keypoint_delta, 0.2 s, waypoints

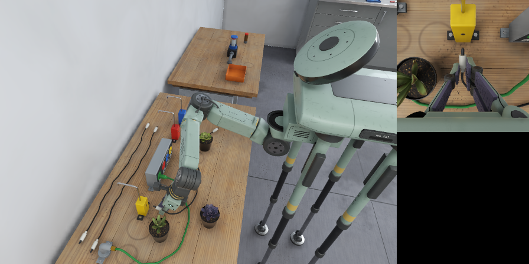R -114 922 551, -40 91 9, 23 1 97, 12. Base. Camera 975, 2 68 73, 100 -2 0

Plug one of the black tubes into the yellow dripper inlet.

R499500501503500510498500487 B500500500
